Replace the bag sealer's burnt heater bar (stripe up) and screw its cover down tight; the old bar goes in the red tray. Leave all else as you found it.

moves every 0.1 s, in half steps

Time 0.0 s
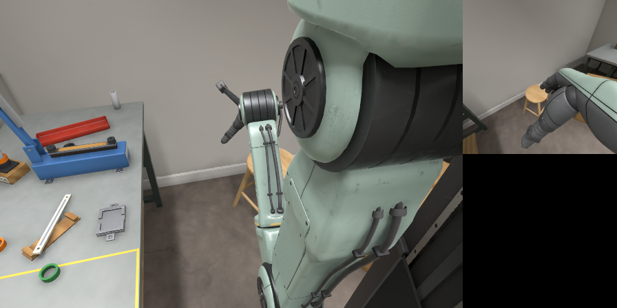C540 R509617418459583537567500574115t519487648i527625649m505626650r484626645e526625305

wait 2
Ri501500500m501500500r500488501
Ri502500500m502500500r500451492
Ri503500500m502500500r502430465
Rm502500500r503439437
Rr504471444
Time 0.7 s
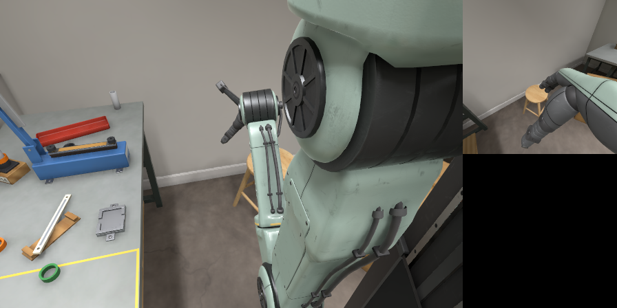C540 R509617418459583537567500574115t519487648i530625649m507626650r485555612e526625305

hold
Rr500500491
hold
B500500498
B500500494
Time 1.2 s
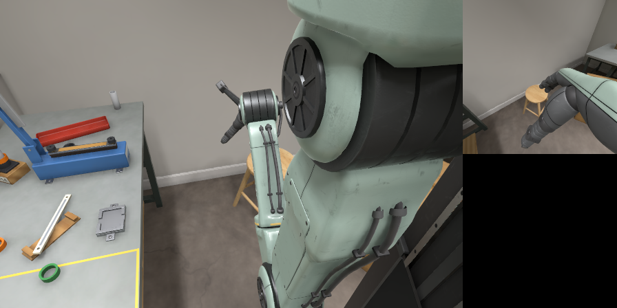C540 R509617418459583537567500574115t519487647i530625649m508626650r487548580e526625305

B501500488
B501500482
B501500476
R502500501 B501500471
B501500466
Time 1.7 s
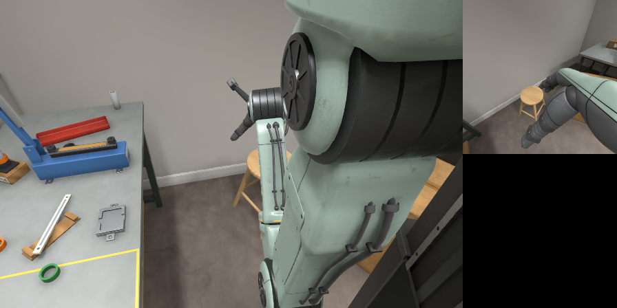C540 R518617421462583540572500569115t519487647i530625649m508626650r487548580e527625306

B501500461
B502500456
B502500452
R500500500 B502500448
B502500444
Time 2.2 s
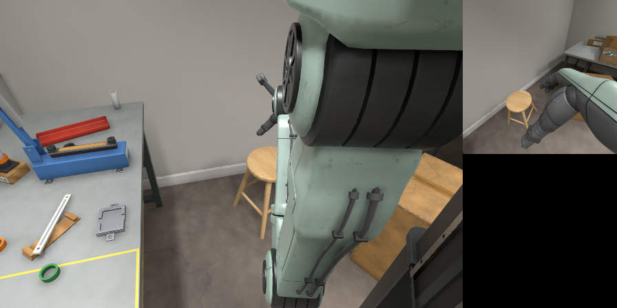C540 R537617424468583546582500557115t519487647i530625649m508626650r487548580e528625310

B503500441
B503500438
B502500436
R500500500 B502500434
B503500433
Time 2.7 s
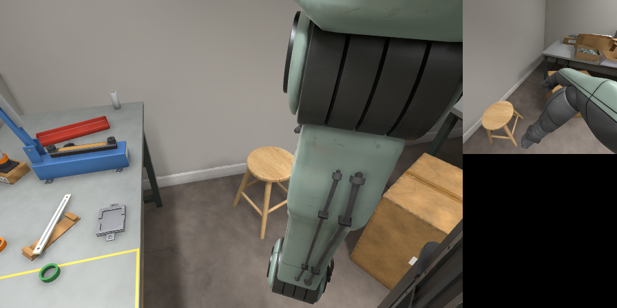C540 R571617422481583552594500534115t519487647i530625649m508626650r487548580e532625314

B503500432
B503500432
B503500432
B503500433
B502500434
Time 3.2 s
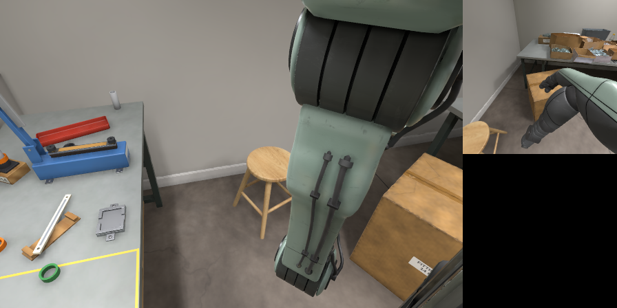C540 R602617412496583555600500508115t519487647i530625649m508626650r487548580e536625318

B502500435
B503500437
B503500440
B502500443
B502500447
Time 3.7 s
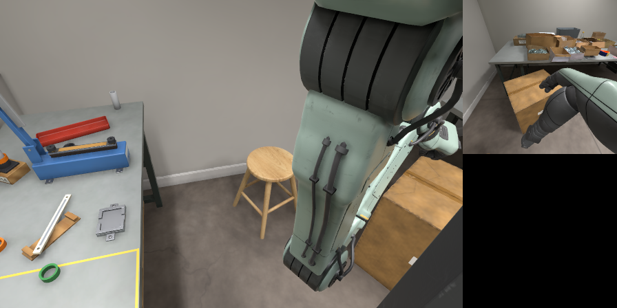C540 R628617396509583555599500484115t519487647i530625649m508626650r487548580e542625320

B502500451
B502500455
B502500459
B502500464
B501500470
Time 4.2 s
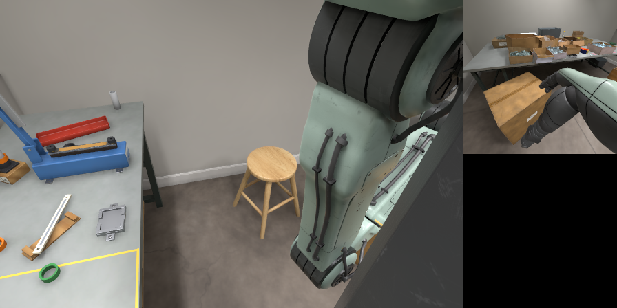C540 R643617381518583553595500467115t519487647i530625649m508626650r487548580e545625321

B501500475
R497500501 B501500480
B500500486
B500500492
B501500498
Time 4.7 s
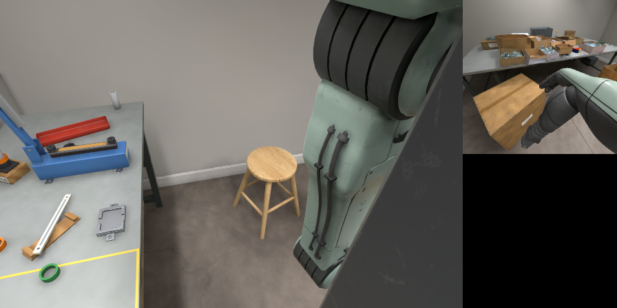C540 R648618375522583551592500461115t519487647i530625649m508626650r487548580e547625321

B505500501
B511500503
B519500505
B526500507
B532500507
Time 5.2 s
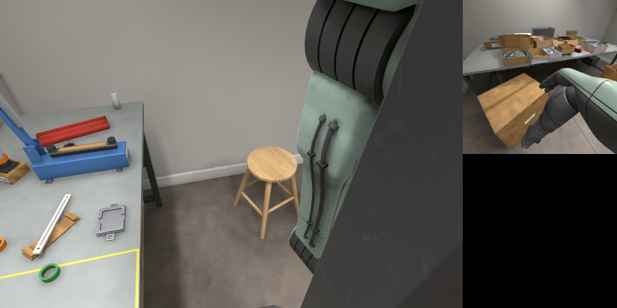C540 R646617383521583552593500462115t519487647i530625649m508626650r487548580e545625329

B537500508
B543500510
B548500512
B552501513
B556501514
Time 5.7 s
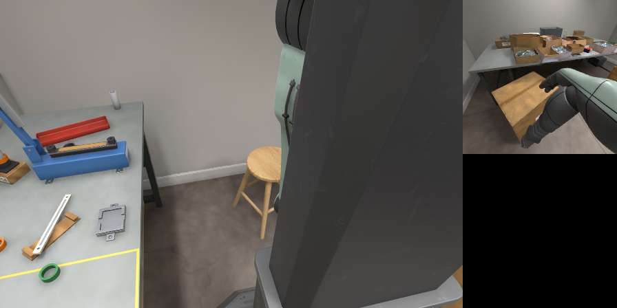C540 R638618412519583552594500466115t519487647i530625649m508626650r487548580e540625353

B559501513
B561501514
B561501515
B562501514
B562501514
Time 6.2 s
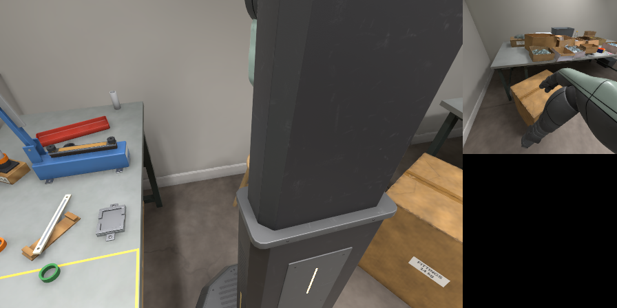C540 R626618451516583553596500471115t519487647i530625649m508626650r487548580e531625387

B562501514
B560501514
B556501513
B552501512
B549501511
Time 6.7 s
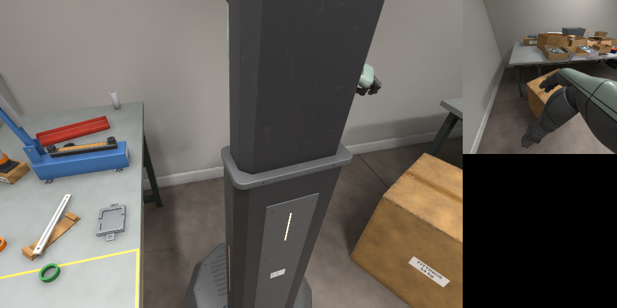C540 R612618487513583554597500477115t519487647i530625649m508626650r487548580e520625418

R501498498 B545500510
B539500508
B533500508
B527500508
B520500505
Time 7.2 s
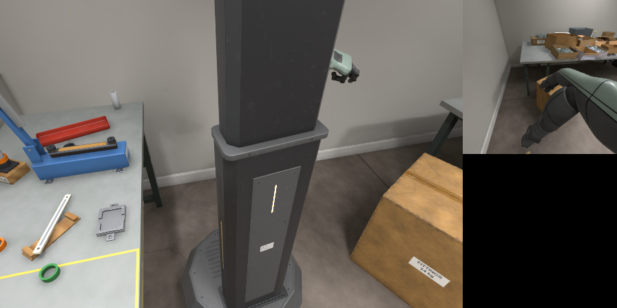C540 R602618510511583554598500480115t519487647i530625649m508626650r487548580e513625437

B513500503
hold
hold
hold
hold
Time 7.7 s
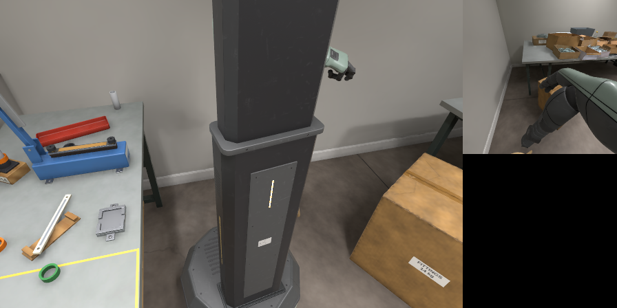C540 R600617513511583554598500480115t519487647i530625649m508626650r487548580e511625441

hold
R491502511500498500500t500501500i500497501m500499500
R482502521500494500500t500504501i500493501m500496500
R465502535497490501500t500507501i500490501m500492500
R446504553497486501500t500509501i500490500m500490500
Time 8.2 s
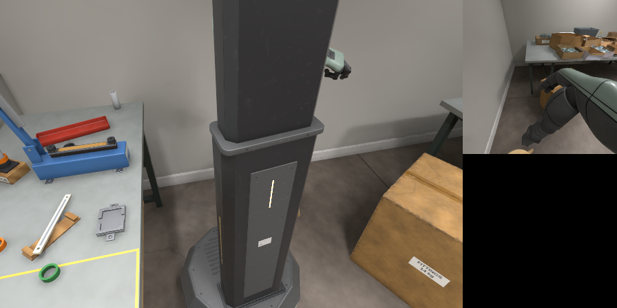C540 R596618518509584554599500484110t520491648i530618650m508622650r487548580e511625441

R424508569497480501500t500511500i500490499m500489500
R407510579495474502500t500511500i500490500m500489500
R393510580495472502500t500511500i500490500m500489500
R386510577497472501500t500511500i501489500m500489500
R378512569497472503500t500511500i500489500m500489500
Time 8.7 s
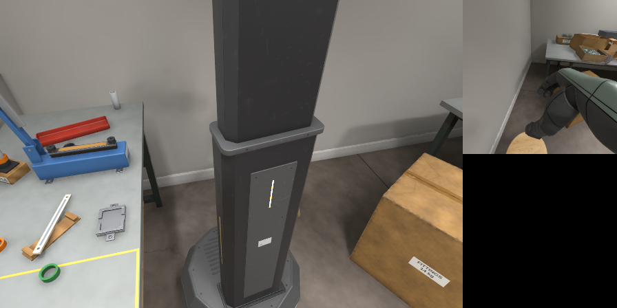C540 R572620536498586551600500504080t520506649i530603650m508606650r487548580e509625442

R375510561495472502500t500511500i500489500m500489500
R372510553496472500500t500510500i500489500m500489500
R372510545496470500500t500510500i500494500m500489500
R367510534495470502500t500509500i500495500m500495500
R364510526497472503500t500503500i500496500m500495500
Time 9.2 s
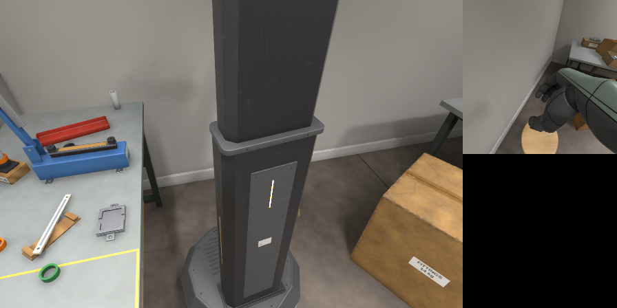C540 R533624552485589544595500532046t520523649i531588650m508588650r487548580e506625443

R365510520497472501500t500503500m500497500
R364512511496470500500t500499500i500499500m500499500
R365512500496470500500t500510498i500495499m500496499r500500498
R364510491496472500500t500501500i500499500m500499500r500500499
R366510483496472500500t500503500i500498500m500498500
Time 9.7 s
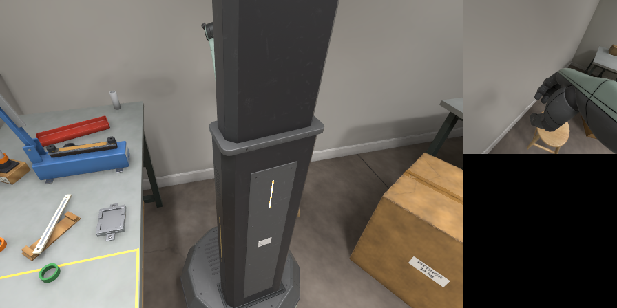C540 R499626553476590536584501554036t520529648i531583650m508585649r487549579e503625443

R367510475496470500500t500498501i500502501m500501501r500500501
R368510467494470499500i500502500
R372510459494472498500
R376512450496472498500
R380512441496470498500
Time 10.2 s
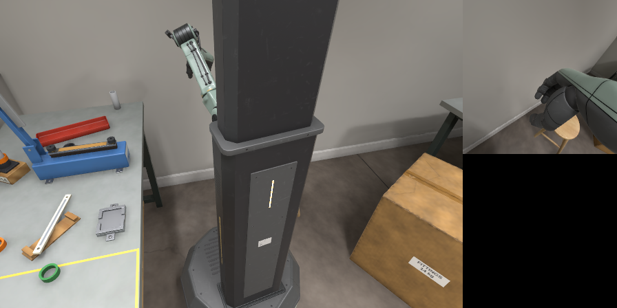C540 R462629544471592526568501574038t520528649i531585650m508585650r487548580e499625443

R385510435496470498500
R390510428496472498500
R395512421494472498500
R400512415494470498500
R405510408497470497500
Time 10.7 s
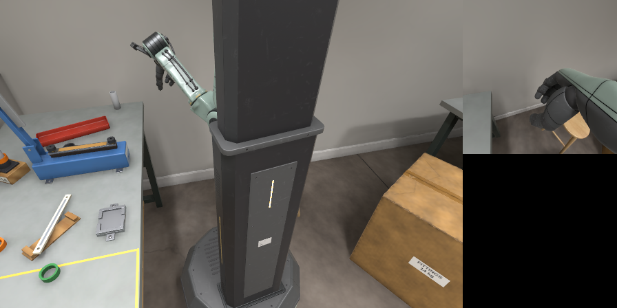C540 R431632524469594515546501589038t520528649i531585650m508585650r487548580e496625441

R410510402497472497500
R418512397496472498500
R424512393497472497500
R433510388497472497500
R439510384497470497500
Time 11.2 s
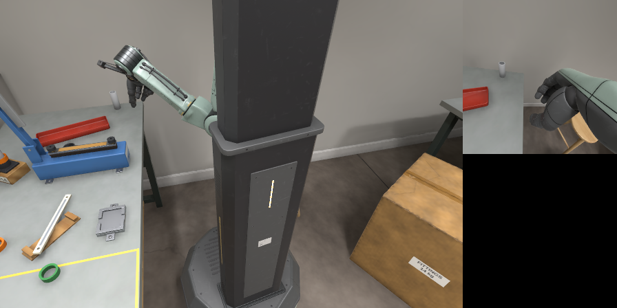C540 R406636491471596506519500598038t520528649i531585650m508585650r487548580e494624438

R447512381497470497500
R454510380497472497500
R465510385498474495500
R475510393498476495500
R484508412499480497500
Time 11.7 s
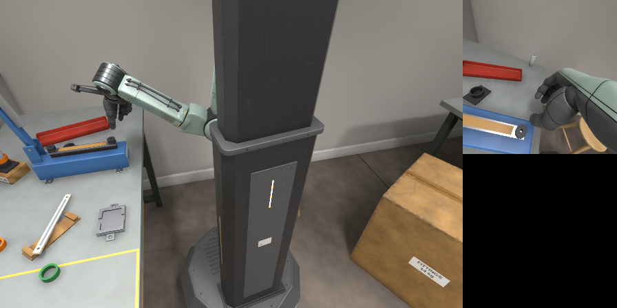C540 R395638459475597499494499600038t520528649i531585650m508585650r487548580e491624434

R490506432498484499500
R496504459496490498500
R499502482496494498500
R499502493
hold
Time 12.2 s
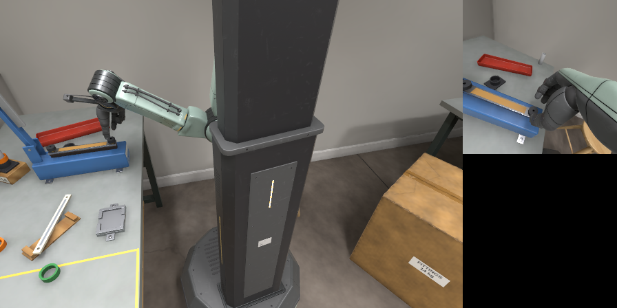C540 R394639449476597497485500599038t520528649i531585650m508585650r487548580e492624433

R500500500500500500500
hold
hold
R499502502500500496500
R497504501502500490500
R493508501504498482500
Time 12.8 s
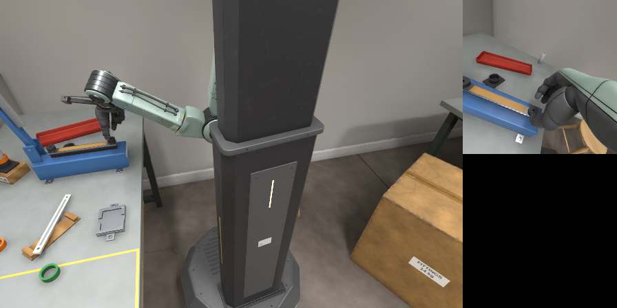C540 R394640449480598497485500599038t520528649i531585650m508585650r487548580e490624433

R490514502505498474500
R490518502505500474500
R493520501502500479500
R497524501501498487500
R500526500
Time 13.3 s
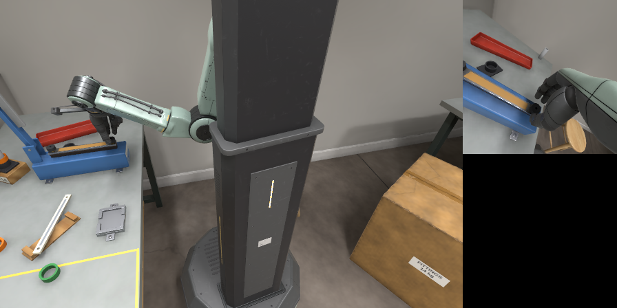C540 R392646449500600500484500599038t520528649i531585650m508585650r487548580e480622431

R502522501
R500516500
hold
R500502500
hold
hold
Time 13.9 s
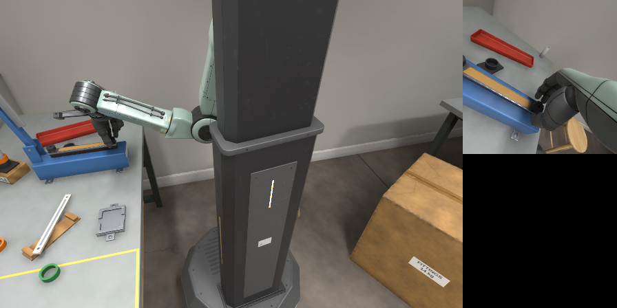C540 R392649449500600500484500599038t520528649i531585650m508585650r487548580e481622432

Rt500502500i500498500m500497500
R500500500500498500500t500506500i500495500m500494500
R500500500500496500500
R500498500500494500500t500505500i500495500m500494500
R500498500500494500500t500505500i500495500m500494500
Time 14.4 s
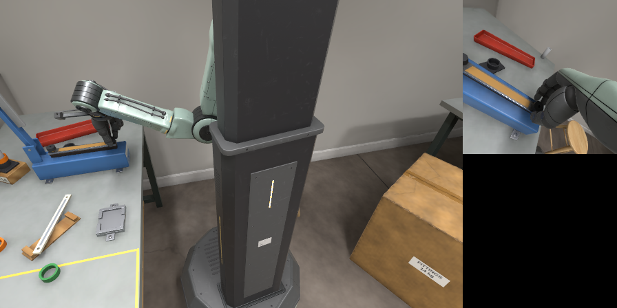C540 R392649449500600500480500598026t520533649i531579650m508578650r487548580e482623432

R500500500500496500500t499500500i500495500m500494500
R500500500500496500500t500499500i500495500m500494500
R499500502500496500500i500495500m500499499
R502500501500496500500i500495500
R503500499500492500500i500495500
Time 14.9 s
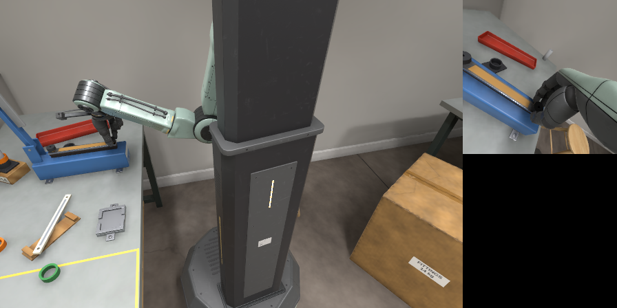C540 R392649449500600500476500597022t520532649i531573651m508574650r487548580e483623432

R501500498500478500500t500508498i499497499m500496499r500500499
R500500500500460500500t501520495i498491497m500490497r500500497
R500500500500442500500t503530490i497486494m499485494r500500496
R503500499500428500500t503532489i498485494m499485494
R502500501500424500500t503532488i498484494m499485493r500500496
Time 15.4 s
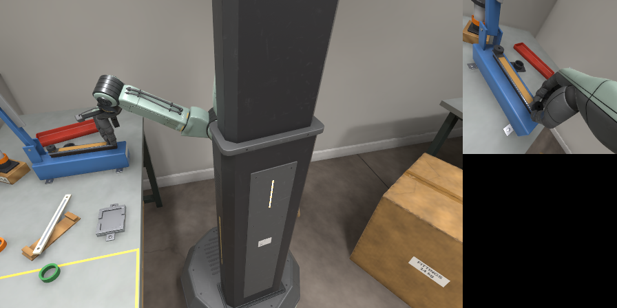C540 R392649449501600500438500578018t520535649i531572650m507572650r487549576e494625434

R502500501499430502500
R502498501499454502500r500500497
R502498501499480502500t502531489m500485493r500501497
hold
Rt501530489r500501497
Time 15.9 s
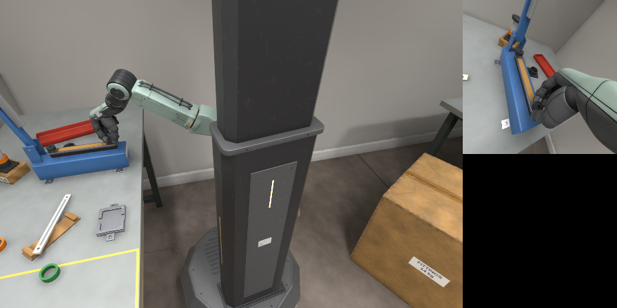C540 R393649449500600500414500551017t521536649i532572650m508572650r487550571e500625435

Rt500522493i497488496m499489495r500501497
R500500500500502500500t500510497i499495498m500495498r500500499
R500500500500504500500t501500500i501500500m500499500r500499502
R502500501499504502500t500499500i500501500m500501500
R502500501497504501500i500501500
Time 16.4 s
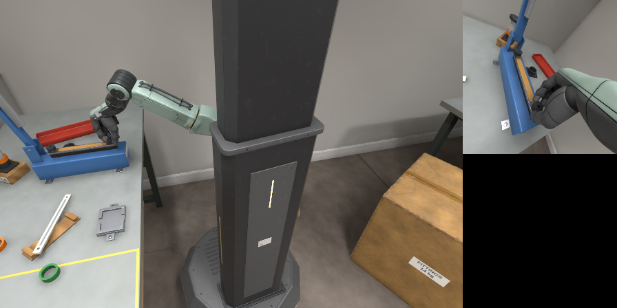C540 R392649449499600500415499553021t521533649i532574650m508573650r487549571e500625435

R501500498497504501500m500501500
R500500500499504502500t500499500i500502500m500501500
R500500500499506502500t500495500i500507500m500506500r500500501
R502500501498510504500t499491499i499510499m500511499r500500504
R502500501495522507500t499491500i499511500m500512500r500500506
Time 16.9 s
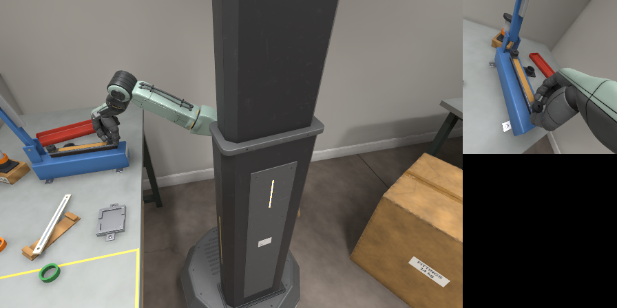C540 R393649449496600498420498560036t520527648i531582650m508582650r487549574e501625435

R503498503491538511500t499496500i499507500m500507500r500500506
R503500503489548515500i500503500
R504500502488550517500r500500502
R506500502488548517500t500501500
R504500502489548515500
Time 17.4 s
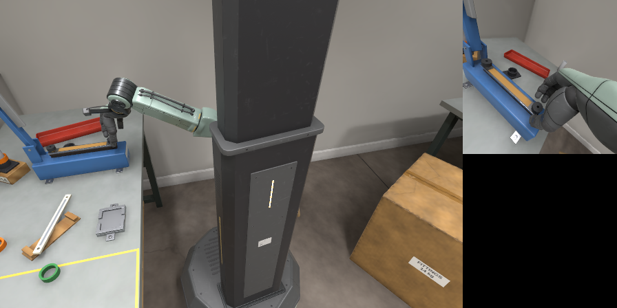C540 R393649450481598493451497587043t520525649i531587650m508587650r487549579e503625435

R504502500490544513500
R502500501491538511500
R502500501494524508500
hold
R500500500500502500500
